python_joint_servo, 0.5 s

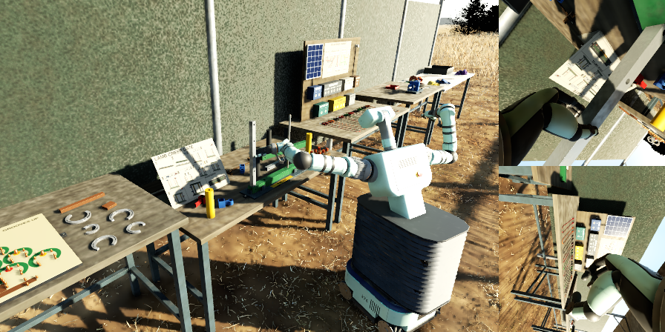R joints 14 73 92 120 117 -134 12, 368 -583 312, 37 -69 -62, 93 31 21, 15, tips 14 21 90, 14 59 92, 5 36 62. L joints 116 109 -92 107 58 -118 41, 537 635 235, -36 93 2, -92 -35 15, 18, tips 16 -24 106, 18 -55 107, 2 -53 107. Torso joints 32. Base. Camera -874 1354 883, 82 -40 -41, -45 -89 -2
right.servo_j([0.241, 1.271, 1.611, 2.102, 2.050, -2.340, 0.207])
right.gripper.move(0.015)
right.move_thumb(0.014, 0.021, 0.090)
right.move_index(0.014, 0.059, 0.092)
right.move_middle(0.005, 0.036, 0.062)
left.servo_j([2.018, 1.897, -1.597, 1.872, 1.015, -2.057, 0.717])
left.gripper.move(0.018)
left.move_thumb(0.016, -0.024, 0.106)
left.move_index(0.018, -0.055, 0.107)
left.move_middle(0.002, -0.053, 0.107)
torso.move(0.032)
base.move(0.000, 0.000, 0.000)

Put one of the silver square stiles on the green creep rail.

right.servo_j([0.242, 1.269, 1.611, 2.101, 2.050, -2.340, 0.206])
right.move_thumb(0.014, 0.020, 0.090)
left.servo_j([1.973, 1.892, -1.619, 1.891, 0.991, -2.052, 0.781])
left.gripper.move(0.003)
left.move_thumb(0.014, -0.046, 0.099)
left.move_index(0.017, -0.042, 0.103)
left.move_middle(0.003, -0.042, 0.103)
